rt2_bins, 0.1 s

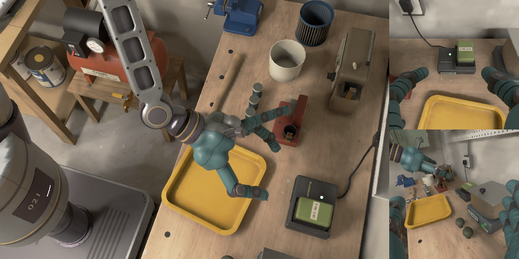R 699 -173 1150, 44 90 -7, 89 -44 -13, 202, tips 0 -119 232, 37 116 235, 0 116 235, -37 116 235. L 817 243 1103, 81 1 -59, 1 -100 -1, 111, tips 0 73 232, 37 -164 207, 0 -66 234, -37 -164 207. Camera 823 -125 2113, -20 38 -90, 95 31 -8

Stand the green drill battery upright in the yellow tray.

0 128 128 128 128 128 128 0 128 128 128 128 128 128 128 128 128 128 128 128 142 119 121 127 132 127 116 128 128 128 128 128 128 128 128 128 128 128 128
